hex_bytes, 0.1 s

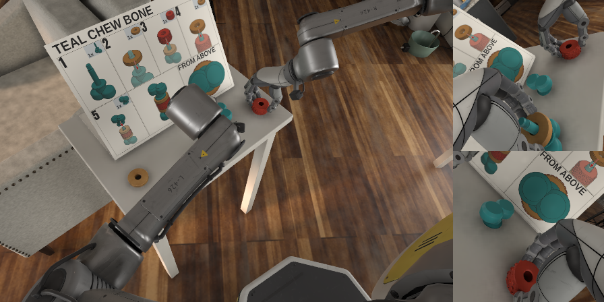R 138 667 599, 0 100 0, -84 0 54, 40, tips 14 23 134, 25 79 135, 6 79 135, -11 74 131. L -15 617 454, 0 100 -1, -5 -1 -100, 41, tips 13 -19 134, 26 -76 136, 7 -76 135, -11 -47 60. Base. Camera 691, 5 84 54, 100 -6 0

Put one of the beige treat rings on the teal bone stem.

800800800800800800C3680080080080080080080080080080080080080180083E800800800BD6800800800800800800800800800800800800800800800
